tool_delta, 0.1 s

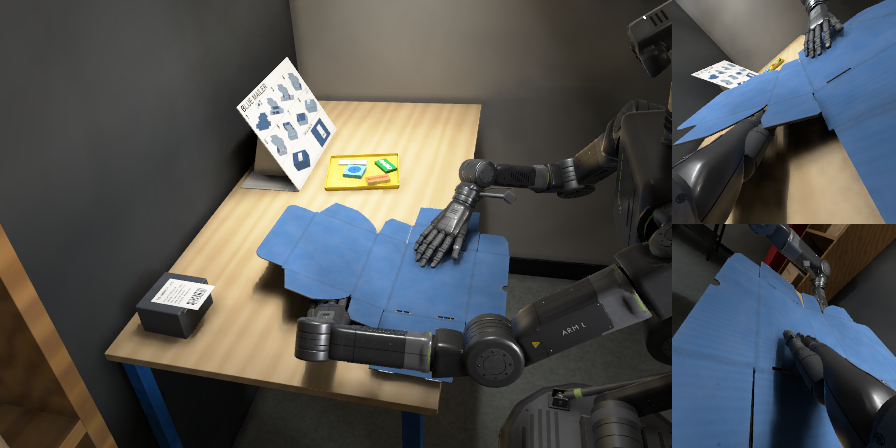R 207 879 1087, -13 98 -13, -65 -19 -74, 33, tips 56 104 74, 27 146 94, 5 158 96, -18 146 95, -40 123 85. L -71 882 839, 3 97 25, -8 26 -96, 28, tips 56 -104 74, 26 -142 98, 5 -152 103, -18 -145 98, -40 -123 85. Base. Camera 1649, -5 57 82, 100 9 0

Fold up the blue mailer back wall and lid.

R502496508506501500485t500500500i501498501m498492509r499496504l500500500 L499499498500500500501t501500500i500498498m500499499l500500500 B500500500
